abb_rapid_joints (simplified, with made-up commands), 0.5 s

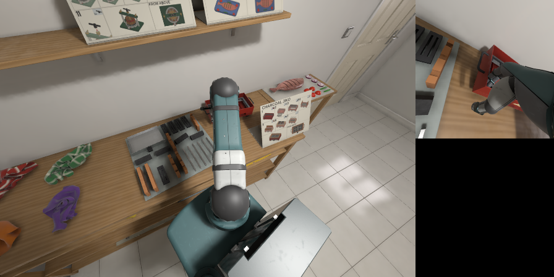R joints 37 60 79 13 0, 591 -381 108, -12 10 -99, 79 -60 -16, 55, tips 15 13 124, 17 88 125, 4 80 125. Torso joints 793. Base. Head -38 53. Camera -2 123 896, 47 -37 -80, -62 -79 0
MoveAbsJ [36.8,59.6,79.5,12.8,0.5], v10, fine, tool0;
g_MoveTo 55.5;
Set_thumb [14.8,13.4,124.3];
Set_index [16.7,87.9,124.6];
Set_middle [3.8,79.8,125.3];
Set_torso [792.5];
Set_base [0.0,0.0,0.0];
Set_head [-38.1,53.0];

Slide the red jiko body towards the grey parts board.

MoveAbsJ [32.1,58.9,81.2,11.7,0.4], v150, fine, tool0;
g_MoveTo 34.8;
Set_thumb [14.6,14.2,124.2];
Set_index [24.0,66.3,123.6];
Set_middle [4.4,80.0,125.3];
Set_base [0.0,0.0,0.1];
